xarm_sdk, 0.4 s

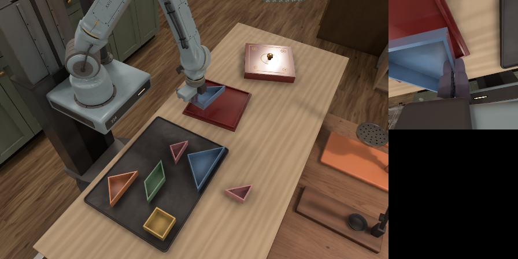R 438 145 86, 1 0 -100, -16 -99 0, 3. Base. Camera 818 -542 881, -30 55 -78, 87 50 1
arm.set_servo_cartesian([438.5, 144.5, 85.5, 179.9, -0.4, -9.2])
arm.set_gripper_position(33)
base.move(0.0, 0.0, 0.0)

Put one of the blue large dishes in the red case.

arm.set_servo_cartesian([455.4, 245.1, 79.4, 180.2, -0.2, -32.3])
arm.set_gripper_position(1)
